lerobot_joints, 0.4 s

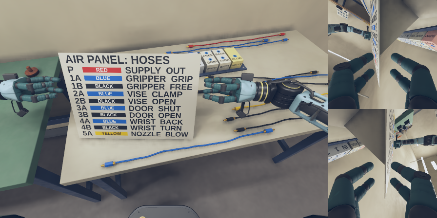R joints 42 68 -60 100 -17 49 19, 479 -140 174, 19 98 -10, -84 21 49, 32, tips 19 -24 131, 19 24 131, -19 24 131, -19 -24 131. L joints 66 73 -88 63 -2 88 7, 482 353 173, 17 -98 -10, 85 20 -49, 32, tips 19 24 131, 19 -24 131, -19 -24 131, -19 24 131. Torso joints 665. Base. Head 0 54. Camera 126 1 555, 58 0 -81, 0 -100 0
{"right_j1.pos": 41.9, "right_j2.pos": 67.6, "right_j3.pos": -59.6, "right_j4.pos": 100.1, "right_j5.pos": -17.2, "right_j6.pos": 49.2, "right_j7.pos": 19.2, "right_grip.pos": 29, "right_thumb_x.pos": 18.6, "right_thumb_y.pos": -24.0, "right_thumb_z.pos": 130.9, "right_index_x.pos": 18.6, "right_index_y.pos": 24.0, "right_index_z.pos": 131.1, "right_middle_x.pos": -18.6, "right_middle_y.pos": 24.0, "right_middle_z.pos": 131.1, "right_ring_x.pos": -18.6, "right_ring_y.pos": -24.0, "right_ring_z.pos": 131.1, "left_j1.pos": 65.9, "left_j2.pos": 72.6, "left_j3.pos": -88.1, "left_j4.pos": 63.0, "left_j5.pos": -2.3, "left_j6.pos": 88.1, "left_j7.pos": 7.3, "left_grip.pos": 29, "left_thumb_x.pos": 18.6, "left_thumb_y.pos": 24.1, "left_thumb_z.pos": 131.3, "left_index_x.pos": 18.6, "left_index_y.pos": -24.5, "left_index_z.pos": 131.0, "left_middle_x.pos": -18.6, "left_middle_y.pos": -24.5, "left_middle_z.pos": 131.0, "left_ring_x.pos": -18.6, "left_ring_y.pos": 24.3, "left_ring_z.pos": 131.1, "t1.pos": 665.1, "forward.pos": 0.0, "left.pos": 0.0, "turn_left.pos": 0.0, "pan.pos": 0.0, "tilt.pos": 54.4}

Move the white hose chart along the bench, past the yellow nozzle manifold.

{"right_j1.pos": 42.4, "right_j2.pos": 66.1, "right_j3.pos": -60.2, "right_j4.pos": 101.0, "right_j5.pos": -18.3, "right_j6.pos": 47.0, "right_j7.pos": 20.0, "right_grip.pos": 20, "right_thumb_x.pos": 18.6, "right_thumb_y.pos": -19.0, "right_thumb_z.pos": 130.9, "right_index_x.pos": 18.6, "right_index_y.pos": 19.0, "right_index_z.pos": 131.1, "right_middle_x.pos": -18.6, "right_middle_y.pos": 19.0, "right_middle_z.pos": 131.1, "right_ring_x.pos": -18.6, "right_ring_y.pos": -19.0, "right_ring_z.pos": 131.1, "left_j1.pos": 65.8, "left_j2.pos": 73.6, "left_j3.pos": -87.9, "left_j4.pos": 67.3, "left_j5.pos": -2.4, "left_j6.pos": 84.7, "left_j7.pos": 7.5, "left_grip.pos": 20, "left_thumb_x.pos": 18.6, "left_thumb_y.pos": 19.1, "left_thumb_z.pos": 131.3, "left_index_x.pos": 18.6, "left_index_y.pos": -19.5, "left_index_z.pos": 131.0, "left_middle_x.pos": -18.6, "left_middle_y.pos": -19.5, "left_middle_z.pos": 131.0, "left_ring_x.pos": -18.6, "left_ring_y.pos": 19.3, "left_ring_z.pos": 131.1, "t1.pos": 665.0, "forward.pos": 0.0, "left.pos": 0.0, "turn_left.pos": 0.0, "pan.pos": 0.0, "tilt.pos": 54.4}
